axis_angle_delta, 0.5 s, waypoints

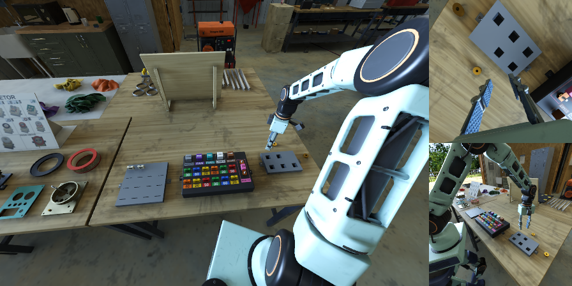R 536 32 84, 1 0 -100, -99 12 -1, 46. Base. Camera -8 159 657, 61 20 -77, 31 -95 0

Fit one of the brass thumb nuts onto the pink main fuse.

position: 5.8 -3.5 -2.1; rotation: -0.01 -0.02 1.00 20.3
base: 0.0 0.0 0.0
